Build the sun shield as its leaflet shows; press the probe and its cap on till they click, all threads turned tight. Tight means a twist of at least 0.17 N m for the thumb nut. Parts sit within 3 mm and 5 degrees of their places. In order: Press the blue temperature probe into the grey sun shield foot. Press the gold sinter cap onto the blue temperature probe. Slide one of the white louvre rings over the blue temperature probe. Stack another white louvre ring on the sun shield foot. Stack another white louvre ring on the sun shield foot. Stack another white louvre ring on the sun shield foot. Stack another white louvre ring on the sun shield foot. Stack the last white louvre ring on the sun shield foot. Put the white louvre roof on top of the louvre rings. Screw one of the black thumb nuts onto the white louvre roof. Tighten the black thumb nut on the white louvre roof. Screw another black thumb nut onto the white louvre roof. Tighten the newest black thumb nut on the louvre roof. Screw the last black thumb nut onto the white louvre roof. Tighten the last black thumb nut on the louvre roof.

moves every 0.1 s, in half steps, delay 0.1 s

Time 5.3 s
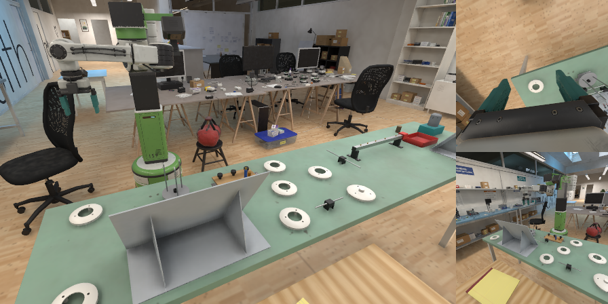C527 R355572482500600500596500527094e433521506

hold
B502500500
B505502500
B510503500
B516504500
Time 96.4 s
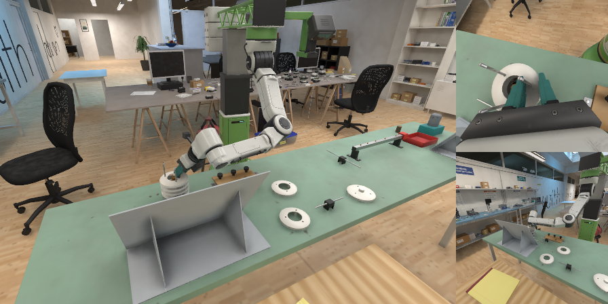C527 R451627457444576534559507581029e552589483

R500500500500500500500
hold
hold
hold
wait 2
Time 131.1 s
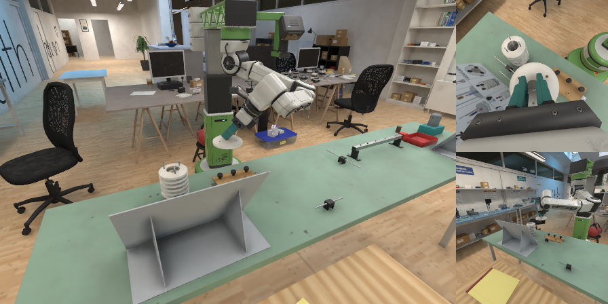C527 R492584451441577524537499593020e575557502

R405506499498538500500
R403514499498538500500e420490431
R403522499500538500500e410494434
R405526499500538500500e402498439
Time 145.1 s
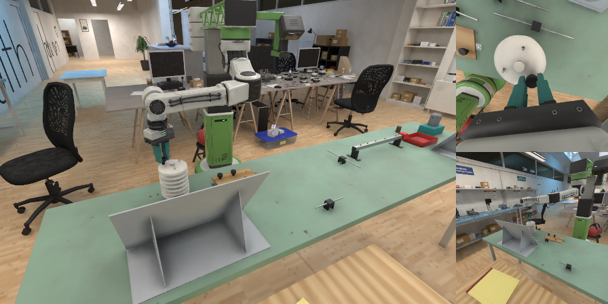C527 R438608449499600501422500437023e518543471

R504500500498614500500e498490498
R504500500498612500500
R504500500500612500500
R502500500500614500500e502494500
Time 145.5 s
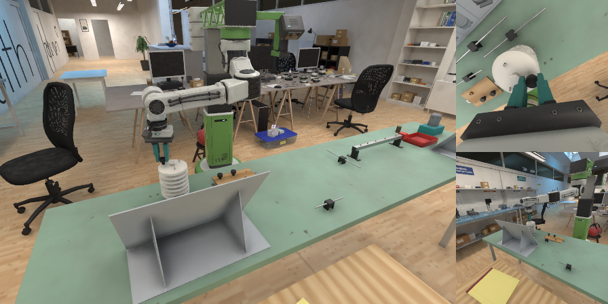C527 R438608449500600501401500516023e517542471

R502500500500614500500
R502500500500604500510e502494500
R502500500500566500508
hold
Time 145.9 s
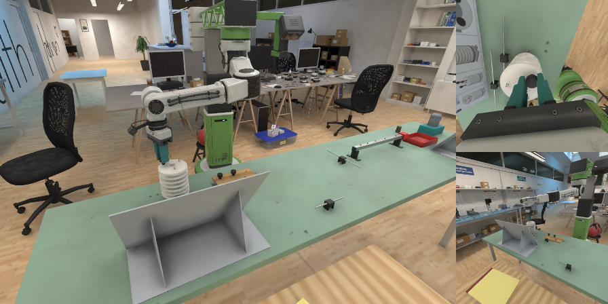C527 R438608449501600501440500580023e517541471

R502500500500506500500
hold
hold
R500500502500492500500
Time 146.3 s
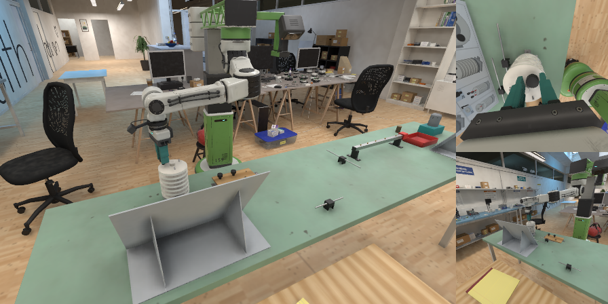C527 R439608449501600501444500583031e517541471

R500500502500454500500
R500498500500412500500e500502500
R500498500500392500500
R500500500500388500500e500502500
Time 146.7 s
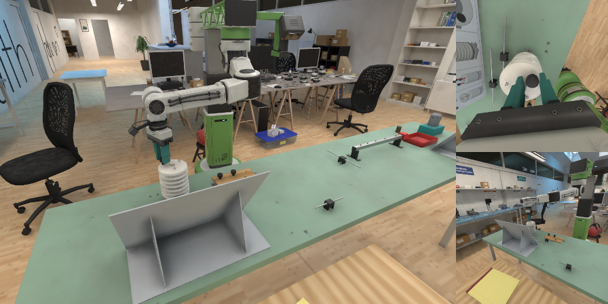C527 R439608449500600501414500551031e518542471

R500500500500388500500
R500498500500388500500e500504500
R500500502500390500500
R500498500500390500500e500502500
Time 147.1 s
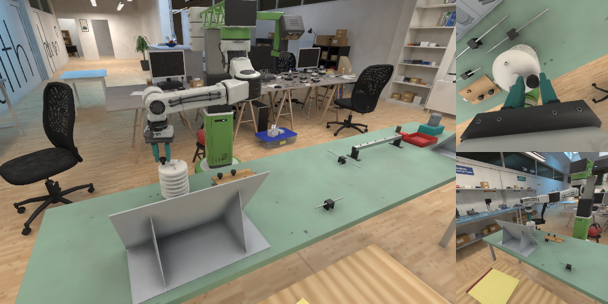C527 R439608449500600501405500470031e518543471

R500498500500388500500
R500500500500388498500
R500500500500388500500e498508500
R498500500500390500500
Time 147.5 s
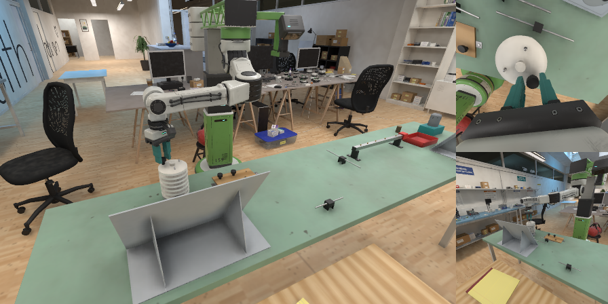C527 R439608449499600501458500409031e518544471

R500498500500390500500e500502500
R500500500500388500500
R500500500500388500500e498504500
R500500502500388500500
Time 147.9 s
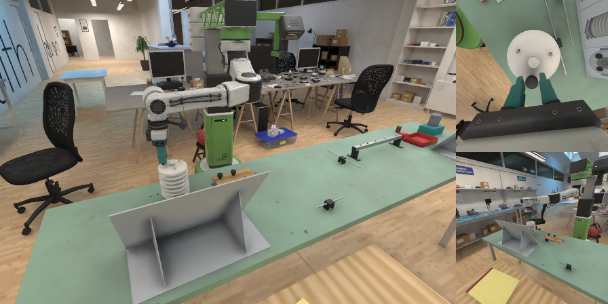C527 R439608449499600500540500408031e519545472

R500498502500390500500
R500500500500390500500e496508500
R500500500500388500500
R500498500500388500500e496506500
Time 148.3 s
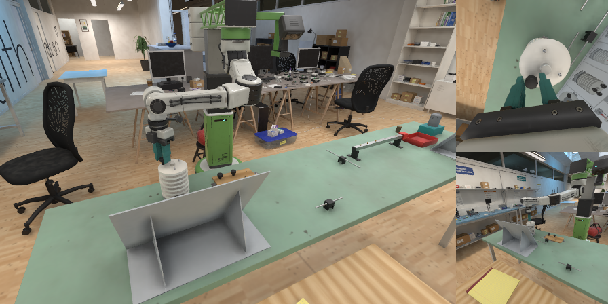C527 R439608449500600499595500468031e518547472

R500500500500388500500
R500500500500388500500e498512502
R500500502500390500500
R500498502500390500500e500510502
